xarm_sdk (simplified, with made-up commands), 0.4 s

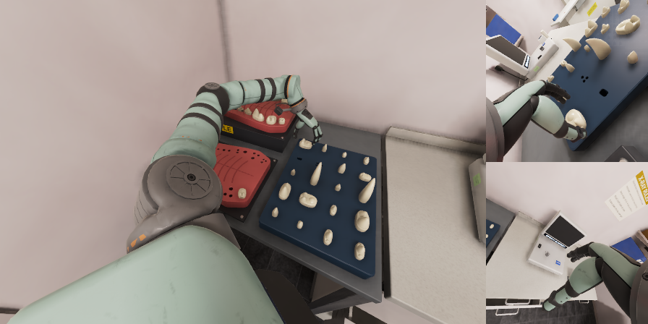R 429 -172 489, 0 0 -100, 100 0 0, 81, tips 13 -10 103, 18 89 104, 3 90 105. L 530 405 47, -1 0 -100, -43 90 0, 60, tips 13 -3 104, 20 -75 105, 5 -75 105. Base. Head 58 44. Camera 69 72 468, 33 62 -71, 85 -52 -5
right.set_servo_cartesian([429.4, -172.2, 489.3, 180.0, 0.1, 90.0])
right.set_gripper_position(850)
right.move_thumb(12.6, -10.3, 103.3)
right.move_index(17.8, 89.0, 104.3)
right.move_middle(3.4, 89.6, 105.3)
left.set_servo_cartesian([530.2, 405.2, 47.0, 179.9, -0.6, -154.7])
left.set_gripper_position(632)
left.move_thumb(12.8, -2.8, 104.5)
left.move_index(20.1, -75.4, 105.3)
left.move_middle(5.4, -75.3, 104.8)
base.move(0.0, 0.0, 0.0)
head.move(58.5, 43.6)

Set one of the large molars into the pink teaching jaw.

right.set_servo_cartesian([429.3, -172.2, 489.4, 180.0, 0.0, 90.0])
left.set_servo_cartesian([551.0, 409.6, 20.4, 179.8, 0.1, -150.5])
left.set_gripper_position(631)
left.move_thumb(12.4, -2.4, 104.4)
left.move_index(20.0, -74.7, 105.0)
left.move_middle(5.4, -75.9, 105.5)
